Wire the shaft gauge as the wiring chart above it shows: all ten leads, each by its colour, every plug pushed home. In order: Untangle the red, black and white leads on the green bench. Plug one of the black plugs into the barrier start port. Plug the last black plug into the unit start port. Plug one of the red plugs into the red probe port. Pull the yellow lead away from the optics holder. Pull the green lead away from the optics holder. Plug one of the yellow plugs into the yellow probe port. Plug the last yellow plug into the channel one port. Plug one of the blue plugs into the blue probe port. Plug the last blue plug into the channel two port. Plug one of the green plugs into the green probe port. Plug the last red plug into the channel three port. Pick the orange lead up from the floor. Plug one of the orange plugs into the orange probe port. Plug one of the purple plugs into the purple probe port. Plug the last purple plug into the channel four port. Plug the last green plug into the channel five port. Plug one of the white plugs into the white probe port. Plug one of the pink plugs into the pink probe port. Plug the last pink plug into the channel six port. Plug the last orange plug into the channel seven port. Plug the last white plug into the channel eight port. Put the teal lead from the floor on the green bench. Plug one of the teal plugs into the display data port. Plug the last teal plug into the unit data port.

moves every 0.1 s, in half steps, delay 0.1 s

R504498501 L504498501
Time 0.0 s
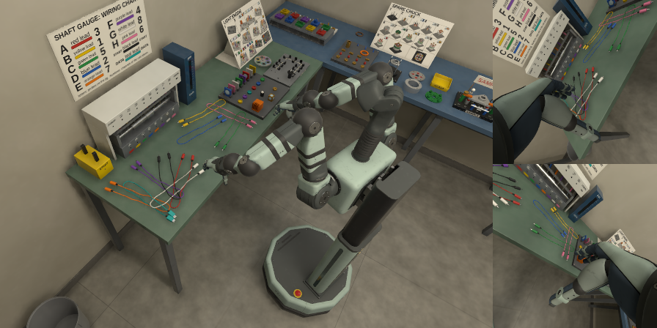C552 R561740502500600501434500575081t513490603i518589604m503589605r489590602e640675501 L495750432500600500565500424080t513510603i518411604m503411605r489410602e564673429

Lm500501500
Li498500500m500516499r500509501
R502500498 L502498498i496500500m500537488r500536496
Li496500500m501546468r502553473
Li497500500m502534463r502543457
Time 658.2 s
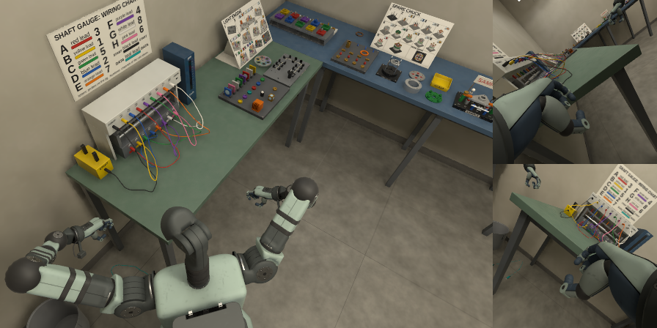C552 R534806437458591493417466545014t514521590i514558591m506537562r492534555e569720397 L390806394538591517455534417013t514479590i514442591m506463562r492466555e377724322

R500540498e500544500 L500540498e500544500
R500544498e500546500 L500544498e498546502
R500540498e500544500 L500542498e500544502
R500542498e500544502 L500542498e500544502
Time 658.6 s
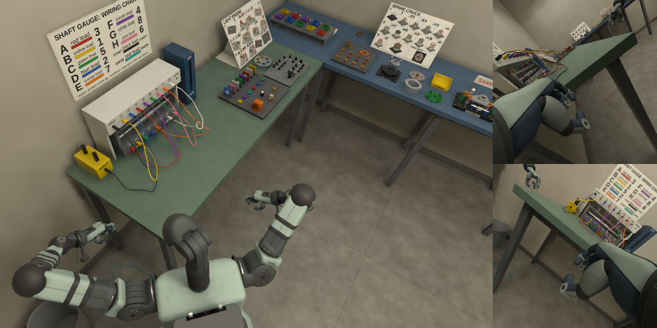C552 R534816437458591493417466545014t514521590i514558591m506537562r492534555e569732397 L390816394538591517455534417013t514479590i514442591m506463562r492466555e377736322

R500542498e500544502 L500542498e500544502
R500544498e500546502 L500544498e500544502
R500542498e500544500 L502542498e500544500
R500540498e500544500 L502540498e500544500
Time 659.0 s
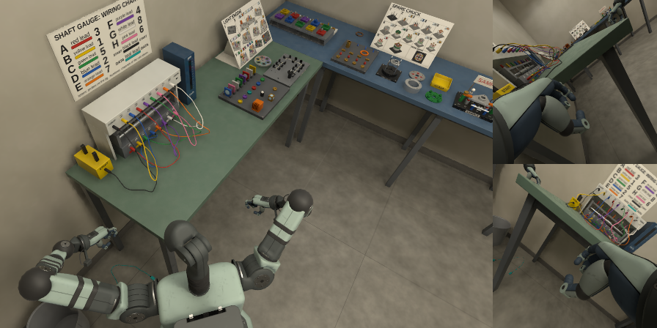C552 R534824437458591493417466545014t514521590i514558591m506537562r492534555e569738397 L390824394538591517455534417013t514479590i514442591m506463562r492466555e377742322

R500542498e500544500 L500540498e500544500
R502544498e500546502 L500542498e500546502
R502544500e500546502 L500544498e498546502
R500544500e500544502 L500544498e498546502
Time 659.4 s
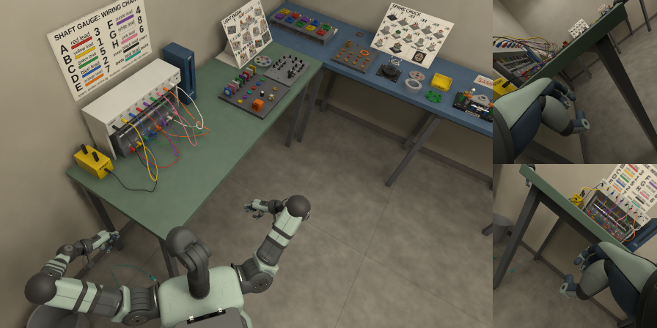C552 R534834437458591493417466545014t514521590i514558591m506537562r492534555e569750397 L390834394538591517455534417013t514479590i514442591m506463562r492466555e377754322

R500542498e500544500 L500542498e500544502
R500542498e500544500 L500542498e500544502
R500538498e500542498 L500540498e500542500
R500534498e498538498 L500534500e502540498
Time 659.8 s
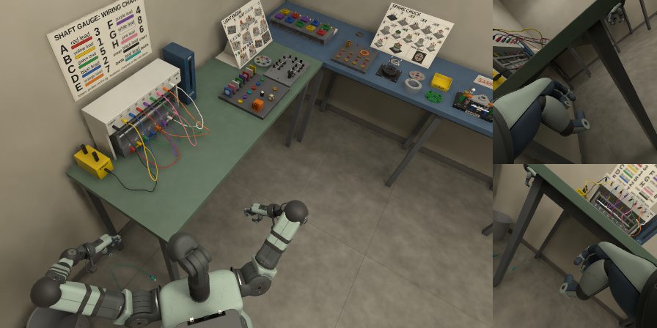C552 R534843437458591493417466545014t514521590i514558591m506537562r492534555e569759397 L390843394538591517455534417013t514479590i514442591m506463562r492466555e377763322

R500528498e497536495 L500528500e505536497
R500522498e498528498 L502520498e502528498
R500516498e500518500 L502514498e500518500
L500508498e498510502
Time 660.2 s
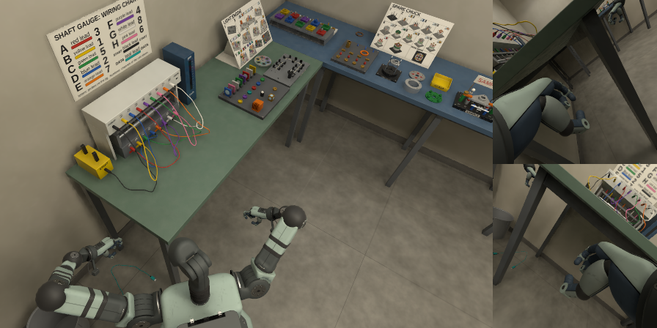C552 R534849437458591493418466545014t514521590i514558591m506537562r492534555e568764396 L390849394538591517455534417013t514479590i514442591m506463562r492466555e378768321

hold
hold
hold
R502502498 L500502498
R502506500e502508502 L500506498e500508502
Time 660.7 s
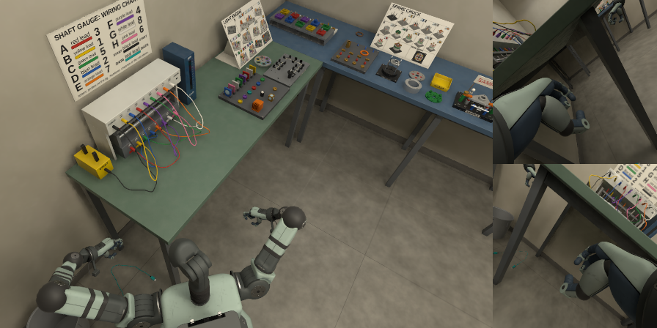C552 R534850437458591493417466545014t514521590i514558591m506537562r492534555e568764396 L390850394538591517455534417013t514479590i514442591m506463562r492466555e378769321

R500514500e500516502 L500512498e500514502
R500520498e500522502 L500520500e500522502
R500526498e500528500 L502526500e500528502
R500532498e500534500 L502532498e500534500
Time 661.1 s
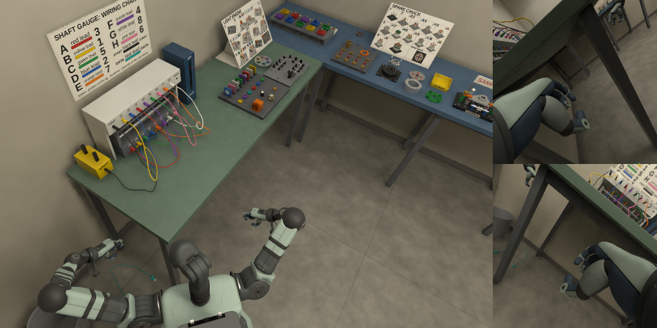C552 R534853437458591493417466545014t514521590i514558591m506537562r492534555e568769396 L390853394538591517455534417013t514479590i514442591m506463562r492466555e378773321

R500538498e500540500 L500538498e500540500
R500544498e500544502 L500542498e498544502
R500550498e501548506 L500550498e495548503
R500554500e502550509 L500554498e495550505
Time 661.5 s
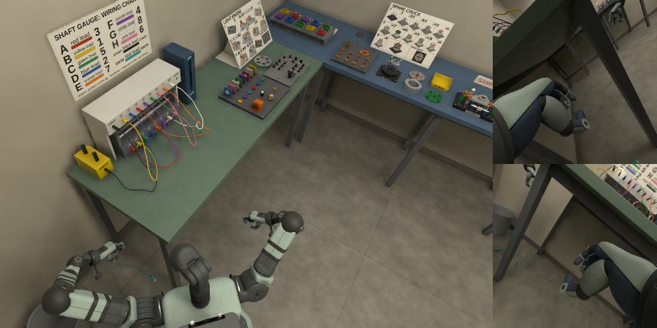C552 R534862437458591493417466545014t514521590i514558591m506537562r492534555e568777397 L390862394538591517455534417013t514479590i514442591m506463562r492466555e377782321

R500546500e501546504 L500546500e497546504
R500544500e502544502 L500542500e500544502
R500540498e500542500 L500540498e500542502
R502538498e500542500 L500540498e500542500
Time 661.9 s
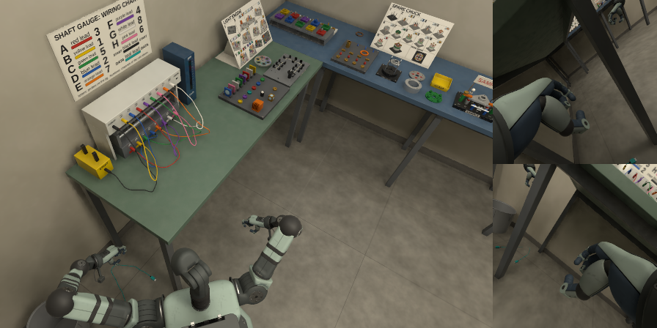C552 R534872437458591493417466545014t514521590i514558591m506537562r492534555e569787397 L390872394538591517455534417013t514479590i514442591m506463562r492466555e377791322

R502538498e498542500 L502540498e500542500
R500542498e500544500 L502542498e500544502
R500546498e500546502 L500544498e500544502
R500542500e500544500 L500542500e500544500
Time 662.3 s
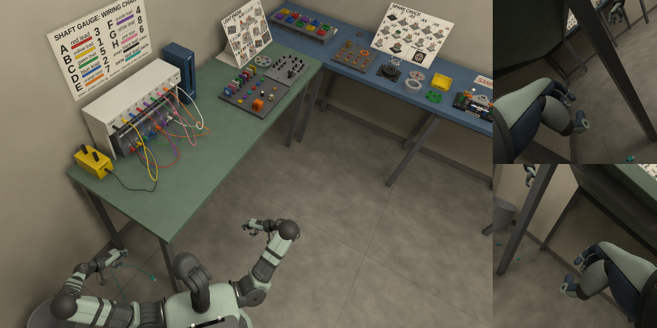C552 R534879437459591493417466545014t514521590i514558591m506537562r492534555e569793397 L390879394538591517455534417013t514479590i514442591m506463562r492466555e377797322

R500542500e500544500 L500542500e500544500
R500542500e500544500 L500540498e500544500
R500544498e500546502 L500544498e500544502
R500544498e500544502 L500544498e500544502
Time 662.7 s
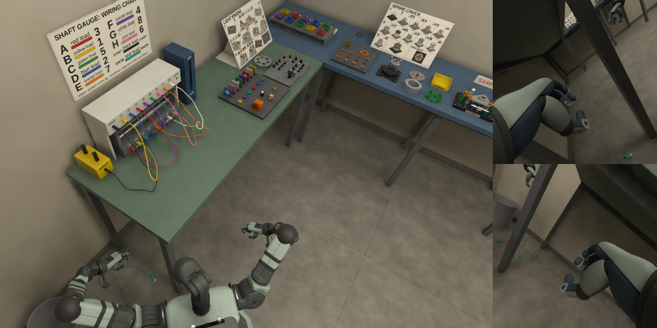C552 R534888437458591493417466545014t514521590i514558591m506537562r492534555e569803397 L390888394538591517455534417013t514479590i514442591m506463562r492466555e377807322

R500542498e500542500 L500542500e500544502
R500540500e500542500 L500540500e500544500
R500544500e500544502 L500542498e498544500
R500540498e500542500 L500540498e500542500
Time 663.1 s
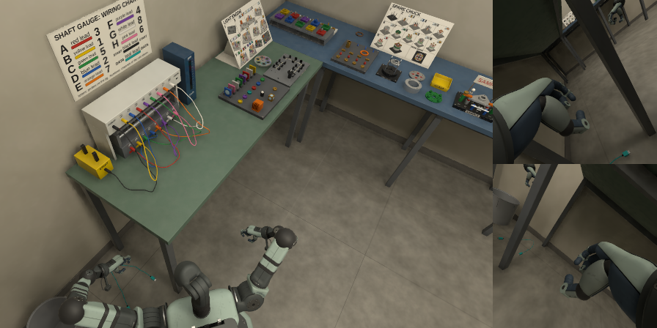C552 R534899437458591493417466545014t514521590i514558591m506537562r492534555e569814397 L390899394538591517455534417013t514479590i514442591m506463562r492466555e377818322

R500542498e500544500 L502542498e500544502
R500542498e500544500 L502542500e500544500
R500542500e500544500 L500542500e500544500
R502542500e500544502 L500542500e500544502
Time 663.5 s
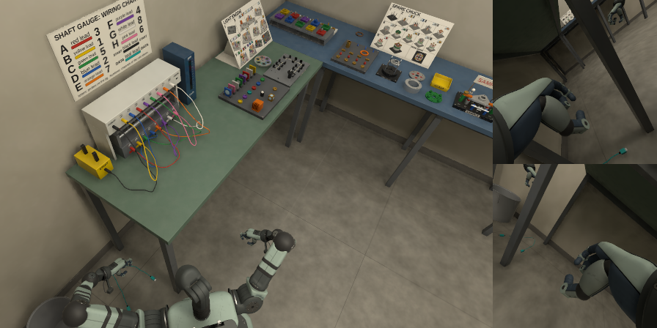C552 R534907437458591493417466545014t514521590i514558591m506537562r492534555e569821397 L390907394538591517455534417013t514479590i514442591m506463562r492466555e377825322

R502542500e500544502 L500542498e500544502
R500540498e500542500 L500540498e500542500
R500542498e500542500 L500542498e500544500
R500544498e500544502 L500544498e500544502
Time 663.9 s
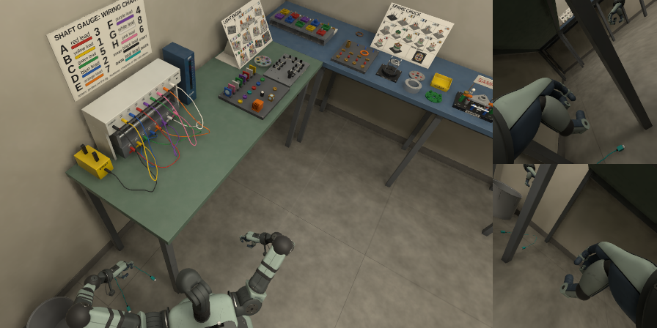C552 R534916437458591493417466545014t514521590i514558591m506537562r492534555e569832397 L390916394538591517455534417013t514479590i514442591m506463562r492466555e377836322

R500542500e500544500 L500542500e500544500
R500542500e500544500 L500542500e500544500
R500542500e500544502 L500542500e500544500
R500542498e500544502 L500542498e500544502
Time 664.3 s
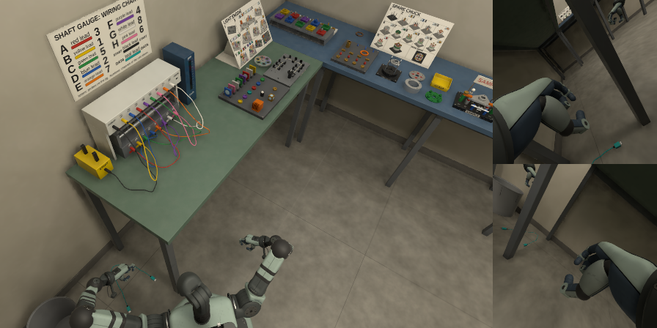C552 R534926437458591493417466545014t514521590i514558591m506537562r492534555e569841397 L390926394538591517455534417013t514479590i514442591m506463562r492466555e377845322

R500542498e500544500 L500542498e500544502
R500542500e500544500 L500542498e500544500
R500542500e500544500 L500542500e500544500
R500544500e500544502 L500542500e500544502
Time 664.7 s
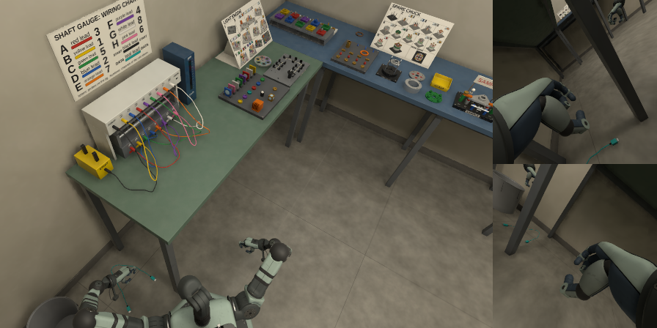C552 R534934437458591493417466545014t514521590i514558591m506537562r492534555e569848397 L390934394538591517455534417013t514479590i514442591m506463562r492466555e377852322

R500542498e500544500 L500542500e500544502
R500542498e500544500 L500542500e500544500
R500540498e498542498 L500540498e500544498
R500534500e499540496 L500534498e503540496
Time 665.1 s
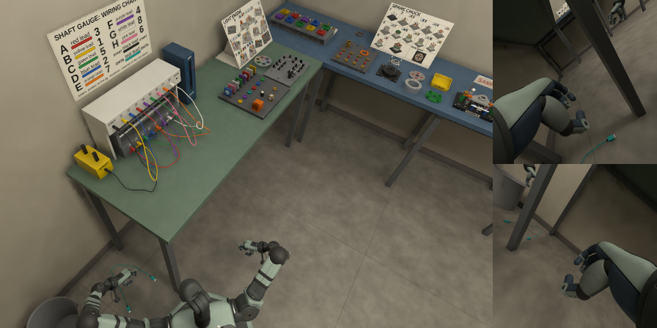C552 R534943437458591493417466545014t514521590i514558591m506537562r492534555e569857397 L390943394538591517455534417013t514479590i514442591m506463562r492466555e377861322

R500526500e499534496 L500526500e505534497
R502520500e498526498 L500520500e502526498
R502516500e500518500 L500514500e500516500
L500508498
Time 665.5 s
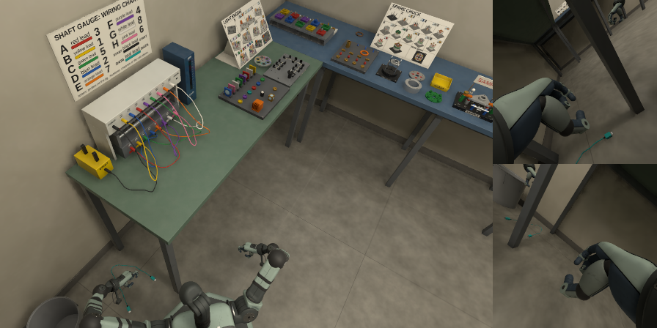C552 R534949437458591493418466545014t514521590i514558591m506537562r492534555e568864396 L390949394538591517455534417013t514479590i514442591m506463562r492466555e378868321

hold
hold
R500502498
hold
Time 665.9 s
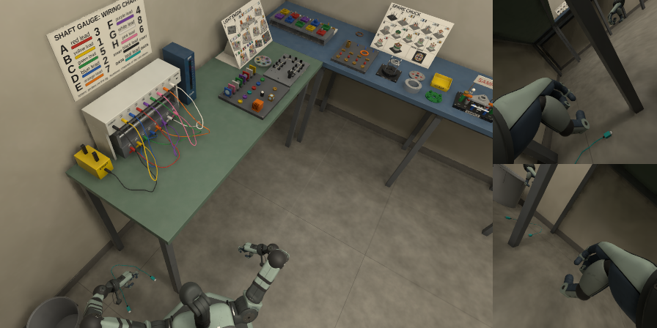C552 R534950437458591493417466545014t514521590i514558591m506537562r492534555e568865396 L390950393538591517455534417013t514479590i514442591m506463562r492466555e378869321

Lt500501500i500499500
L494512499498504500500t500502500i500498500
L487530495494508499500e489516535
L475554491488514498500e483528564
L466574487482520499500e473548574
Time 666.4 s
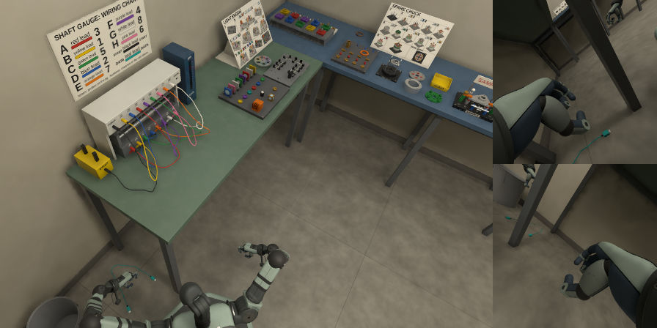C552 R534950437458591493417466545014t514521590i514558591m506537562r492534555e568865396 L389953393539591514453533418015t514480590i514441591m506463562r492466555e377870324

L460588486480524498500
L458592486480526500500
L456594485480526500500
L456594485479526502500
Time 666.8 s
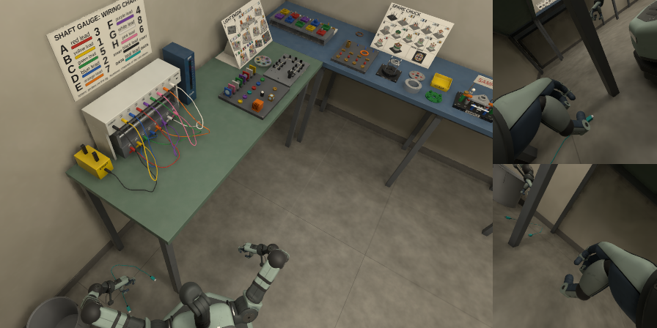C552 R534950437459591493417466545014t514521590i514558591m506537562r492534555e568865396 L381970390541591495440522423016t514481590i514440592m506463562r492466555e370883337

L458594484479526502500
L458594484479526504500
L460592484479524504500
L462592484480524506500
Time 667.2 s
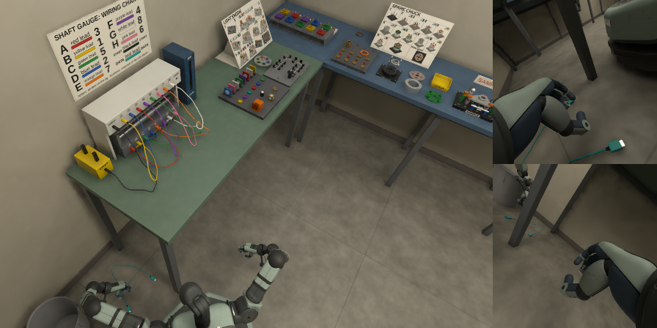C552 R534950437459591493417466545014t514521590i514558591m506537562r492534555e568865396 L371992385536589471425509435016t514481590i514440592m506463562r492466555e366908348

L473588482485520505500
L485582481489514504500
L495568483495508503500
L501550486
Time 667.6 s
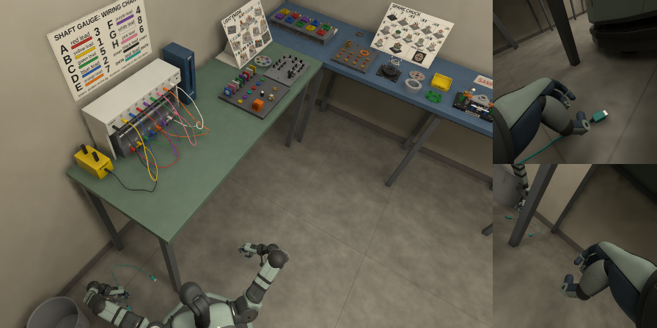C552 R534950437459591493417466545014t514521590i514558591m506537562r492534555e568865396 L366999381529586457417501444016t514481590i514440592m506463562r492466555e367925352

L503528493
L503512496
hold
hold
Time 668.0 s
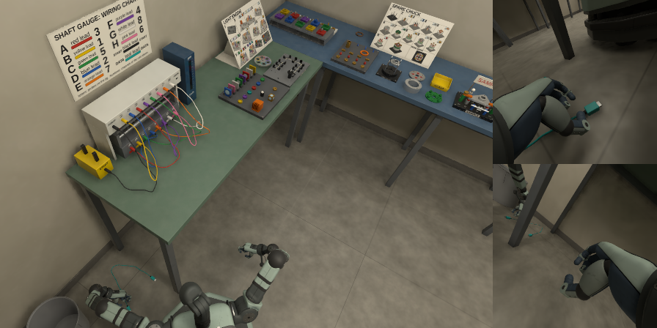C552 R534950437458591493417466545014t514521590i514558591m506537562r492534555e568865396 L367999380529586457417500445016t514481590i514440592m506463562r492466555e368928352

hold
hold
hold
L502498502
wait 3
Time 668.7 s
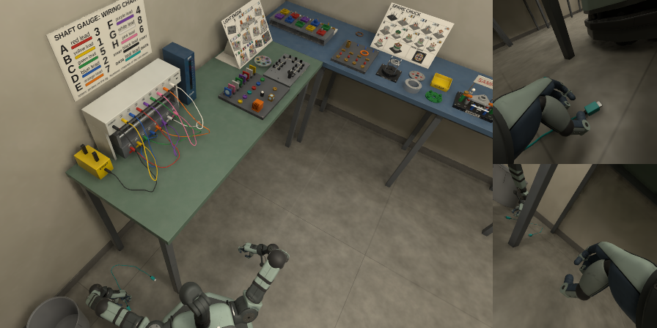C552 R534950437458591493417466545014t514521590i514558591m506537562r492534555e569865396 L367999380528586457417500445016t514481590i514440592m506463562r492466555e368928352

L507512495
L514524492
L520534490
L518536489
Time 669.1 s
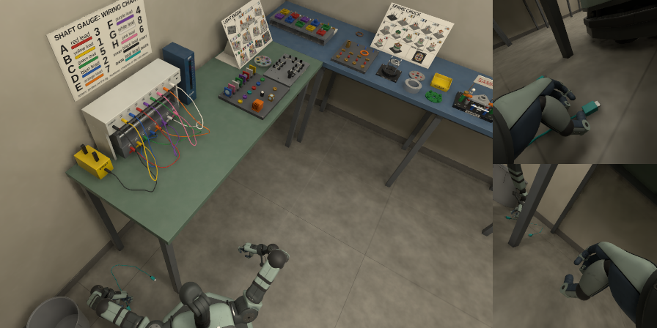C552 R534950437458591493417466545014t514521590i514558591m506537562r492534555e568865396 L369999379528586457417500445016t514481590i514440592m506463562r492466555e368931352

L512534490
L505528493
L503522496
L502516498
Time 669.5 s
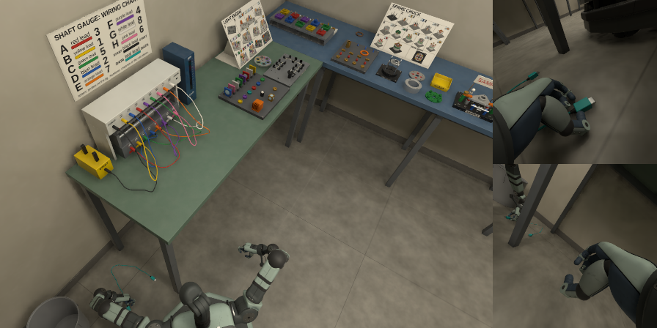C552 R534950437458591493417466545014t514521590i514558591m506537562r492534555e568865396 L371999378529586457417500445016t514481590i514440592m506463562r492466555e369935352

L502508498
hold
hold
L500502498t500497501i500503501
L500498498t500496501i500504501
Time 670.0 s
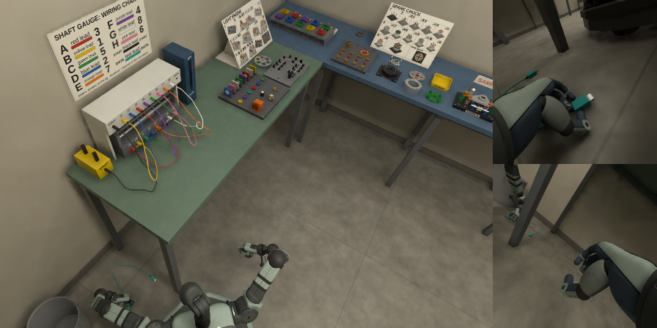C552 R534950437458591493418466545014t514521590i514558591m506537562r492534555e568865396 L371999378528586457416500445016t514481590i515441591m506463562r492466555e370936352

Li500505500
Lt500496500i500505500
Li500505500
Li501505500
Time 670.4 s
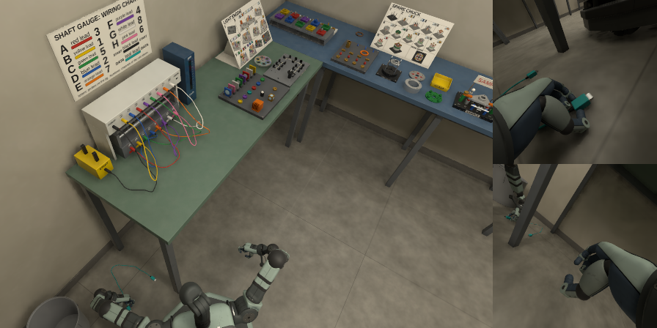C552 R534950437458591493417466545014t514521590i514558591m506537562r492534555e568865396 L371999377528586457417500445009t515477591i515447592m506463562r492466555e370936352

Lt500497500i501505500
L502496500t500499499i501503499
L502488500t500493497i501507496m500500498r500500498
L502476500t501488495i502511494m500500497
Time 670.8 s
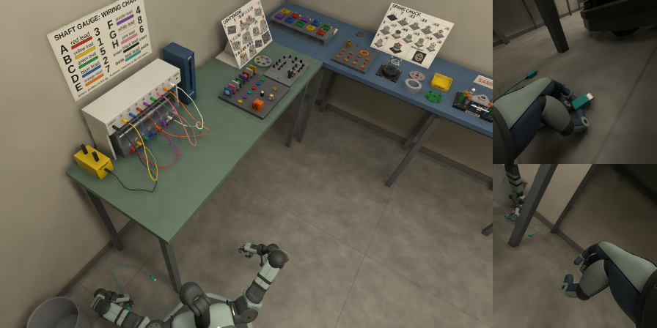C552 R534950437458591493417466545014t514521590i514558591m506537562r492534555e568865396 L371999378529586457417500445007t515476590i515449592m506463561r492466555e369935352

L500462500t501493498i501507497r500500497
L500456500t501495498i501506497m500500497
L500470498t500495498r500500498
L500488498m500500497r500500498
